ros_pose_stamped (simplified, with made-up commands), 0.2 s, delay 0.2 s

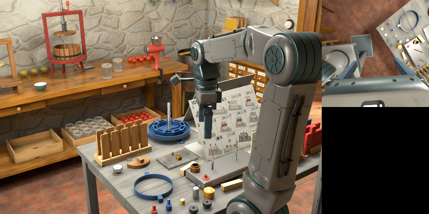R 143 -297 419, 0 0 -100, 0 -100 0, 110. Base. Camera 292 708 882, -2 -93 -37, -100 3 -2
pose: {position: {x: 0.1431, y: -0.2966, z: 0.4189}, orientation: {x: 1.000, y: 0.000, z: 0.000, w: 0.000}}
gripper: {position: 0.1100}
base: {forward: 0.0000, left: 0.0000, turn_left: 0.000}

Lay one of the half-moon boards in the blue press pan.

pose: {position: {x: 0.0970, y: -0.3511, z: 0.3685}, orientation: {x: 0.996, y: -0.080, z: 0.027, w: 0.003}}
gripper: {position: 0.0429}
base: {forward: 0.0001, left: 0.0000, turn_left: 0.000}
